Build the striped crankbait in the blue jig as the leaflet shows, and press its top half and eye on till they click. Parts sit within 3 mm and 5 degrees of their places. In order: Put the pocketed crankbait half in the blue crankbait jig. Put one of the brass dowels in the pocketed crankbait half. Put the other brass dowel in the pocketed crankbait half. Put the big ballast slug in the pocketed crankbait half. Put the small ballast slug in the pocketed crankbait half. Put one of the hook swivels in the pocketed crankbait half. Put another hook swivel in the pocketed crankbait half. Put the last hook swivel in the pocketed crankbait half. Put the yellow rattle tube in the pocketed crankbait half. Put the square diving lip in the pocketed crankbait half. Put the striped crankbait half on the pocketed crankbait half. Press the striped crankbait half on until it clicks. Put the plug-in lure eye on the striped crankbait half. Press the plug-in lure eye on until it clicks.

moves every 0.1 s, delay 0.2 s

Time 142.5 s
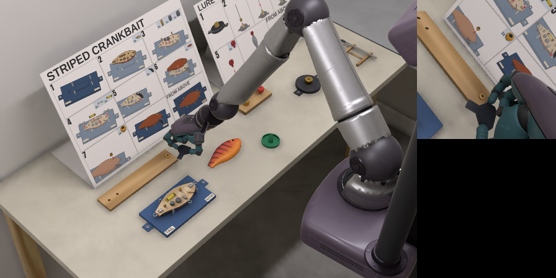C545 R486833560500600500408500540021t517520607i517570608m506544568r491541561l479540555e557704548

R479500423500503500500i501497499m500500498r499501498
R478499422t499501499m500500499
R479499422500502499500i500497499r500499500e465497441
R479500422500502499500m500500501r500500501e469499441
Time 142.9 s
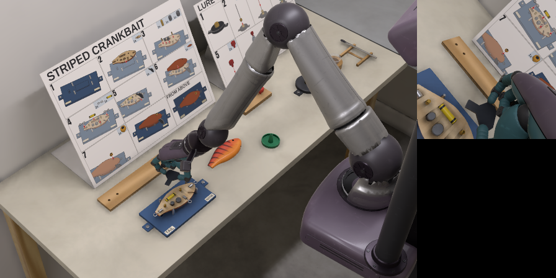C545 R479833536500600500409500542021t516521607i517570608m506544567r490542560l478540554e544702531

R479500423500502500500
R479502423500502500500
R479507425500502500500
R480513427500502500500
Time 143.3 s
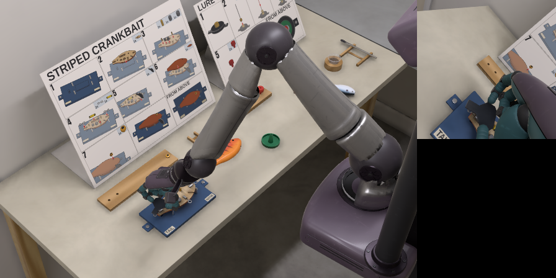C545 R471833512500600500410500544021t516520607i517570608m506544568r490542560l478540554e535702513

R484521440500502500500
R489526455
R494526474
R498523486500501501500
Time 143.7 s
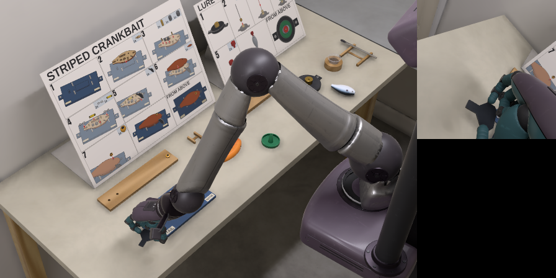C545 R465839491501600500411501546021t516520607i517570608m506544568r490542560l478540554e527708500

R500517495
R501512497
R501508499
R501506500
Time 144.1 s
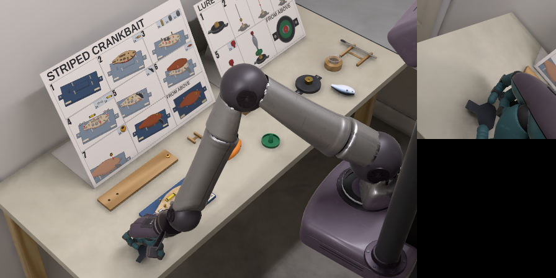C545 R465845488500600500412500547021t516520607i517570608m506544568r490542560l478540554e523714498

R501505500
R501504501
R501504501
R501503500
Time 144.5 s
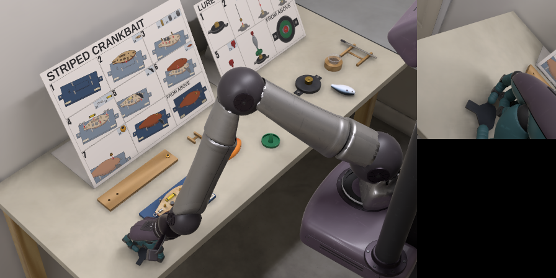C545 R464847488500600500412500547021t516520607i517570608m506544568r490542560l478540554e522716498

R501502500
hold
R502501500
hold
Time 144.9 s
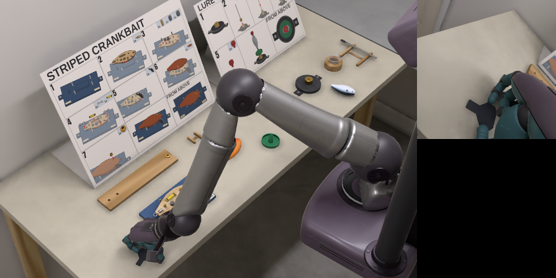C545 R464848488500600500412500547022t516520607i517570608m506544568r490542560l478540554e522716498

Rt500502499
Ri501496499m500500499r500500499
Rt500503499l500501499
Ri501495499m500501498r500501498
R501499500t500504498m500501497r500501498l500501498
Rr500501497
Rm500500498l500501498
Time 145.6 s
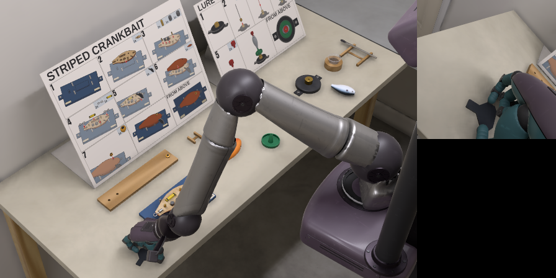C545 R464848488500600500412500547022t516521607i517570608m506544566r490542559l478541553e522716498

Rm500500498
hold
hold
hold
hold
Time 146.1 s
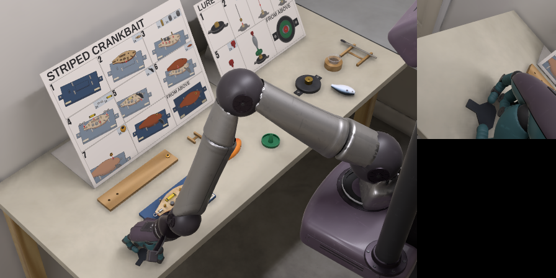C545 R464848488500600500412500547022t517521607i517571608m506545563r490543556l478542551e522716498

hold
Rt500501499i500497499
Rt500499500i500501500
Rt500497500i500503500
hold
Rt500499500
hold
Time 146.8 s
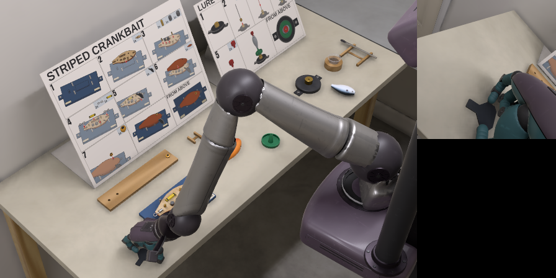C545 R464848488500600500412500547024t517519607i517572608m506545563r490543556l478542551e522716498

R501498500
R501496500
R502492500
R502488500t500501500i500501500m500499505r500499504l500500502
R502488500i499501500m500499506l501498505
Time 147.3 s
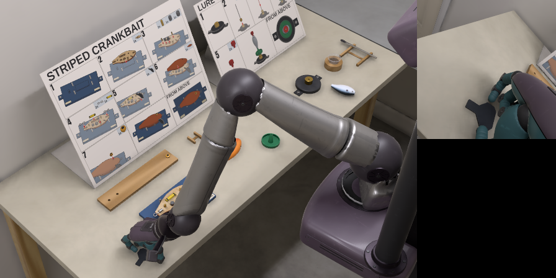C545 R464847488500600500412500547025t517519607i517573608m506545563r490543556l478542551e522716498

Rm500500507l501497505
Rm500500506r500497504l501498504
Rm500500505r500498504l500500503
Rl500500503
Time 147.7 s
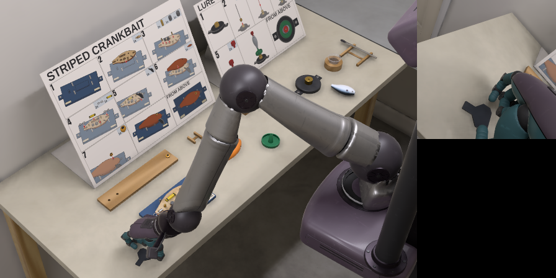C545 R464844488500600500412500547024t517520607i516574608m506544571r490541561l479539556e523713498

Rm500500502r500500502
Rr500500502
hold
Rr500501501
R502499501
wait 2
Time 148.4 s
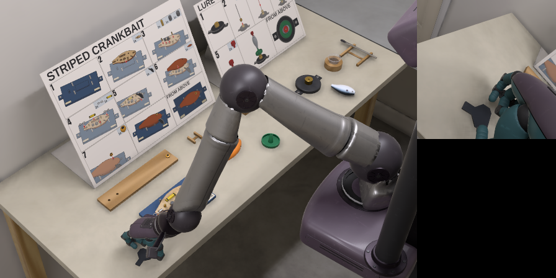C545 R465844488500600500412500547024t517520607i516574608m506544574r490540566l478539559e523713498

R501499501
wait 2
R501490500t498494502i499505501
R501482500499497500500
R501481501496489502500i499504501
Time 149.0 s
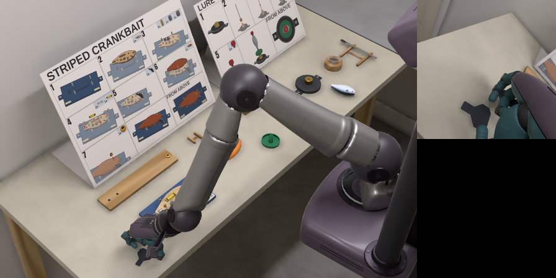C545 R465844488500600500412500547025t517519607i516575608m506544574r490540566l478539559e524713498

R502485502493480503500
R503490502489472503500
R502492502487467503500
R502492502485464502500
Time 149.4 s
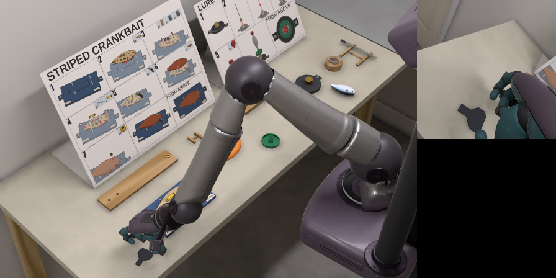C545 R464839488498600496406500535033t515514609i515579609m506544574r490540566l478539559e527709506

R501492502485462501500
R500491503484462500500
R499491503484462499500
R499491503485462497500e516541557
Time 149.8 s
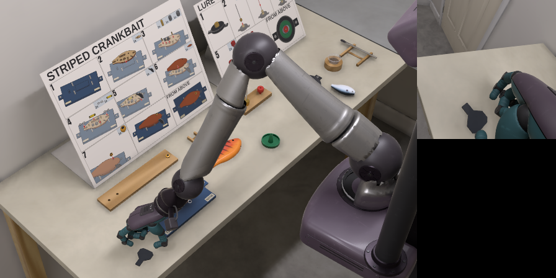C545 R464837487502598481400501497033t515514609i515579609m506544574r490540566l478539559e533715532

R498491503485462496500e506542538
R498494500486461494500
R498497499486462493500
R498501497487463491500
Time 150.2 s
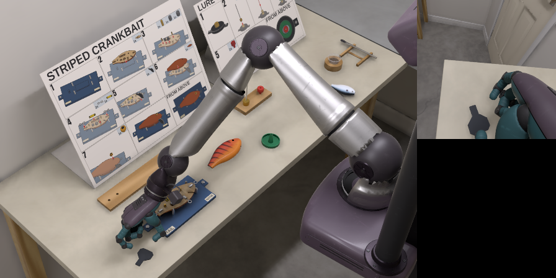C545 R464835487517594469410502457033t515514609i515579609m506544574r490540566l478539559e536727546

R498503498489465491500
R499504498491470491500
R501504499494476492500
R502503500496482494500
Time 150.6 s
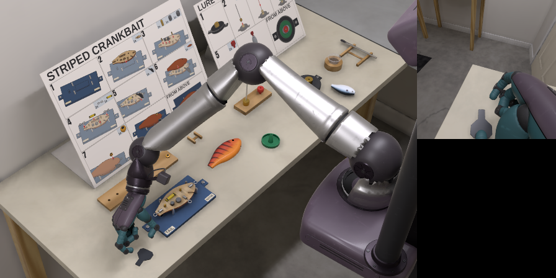C545 R464835486537587468434501425033t515514609i515579609m506544574r490540566l478539559e528741543

R502502500497487495500
R501503500498492497500
R501503500499495498500
hold
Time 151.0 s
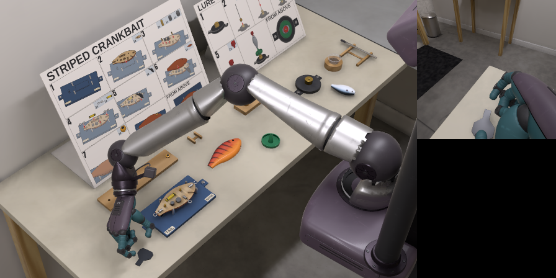C545 R464836486549583472451500413033t515514609i515579609m506544574r490540566l478539559e524749538

R501501500
hold
hold
hold
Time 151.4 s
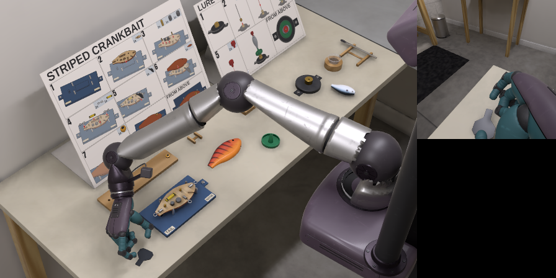C545 R464837486551582474453501412033t515514609i515579609m506544574r490540566l478539559e523750537

R500509499
R500519498499500501500
R500525497
R500525497
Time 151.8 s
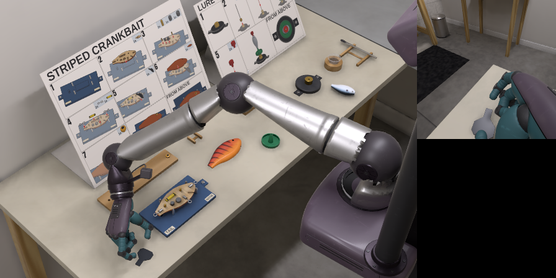C545 R464840486551582473453500412033t515514609i515579609m506544574r490540566l478539559e522752536

R500519498
R501513499
R501507500
R501503500
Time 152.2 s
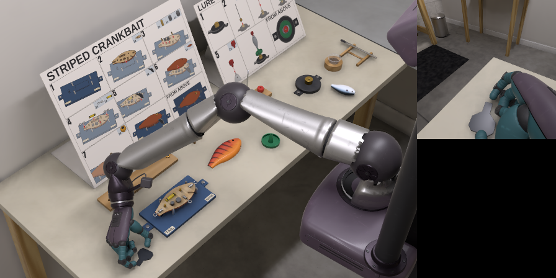C545 R463846485551582473453500412033t515514609i515579609m506544574r490540566l478539559e521758535

hold
hold
Rt501505498i501495498
hold
hold
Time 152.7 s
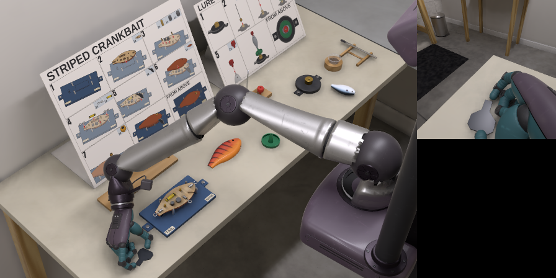C545 R463847485551582473453500412029t516516608i516577608m506544574r490540566l478539559e521759535

Rt499500500
Rt499503500i500495498m500500498r500500499l501500499
Rt500506499i501492497m500500497r500500497l501500497
Rt500507499i501492498m500500497
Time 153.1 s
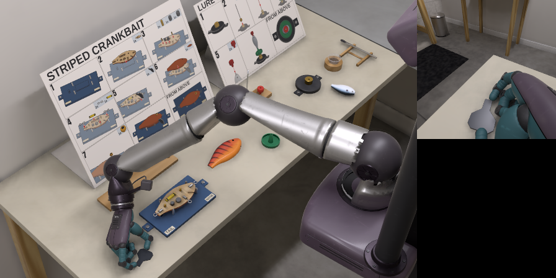C545 R463847485551582473453500412029t516516608i516577608m506544574r490540566l479539559e521759535

Rm500500497r500500497l501500497
Rm500500497r500500497l501500498
Rm500500497r500500497l500500498
Rm500500497r500500497l500500498
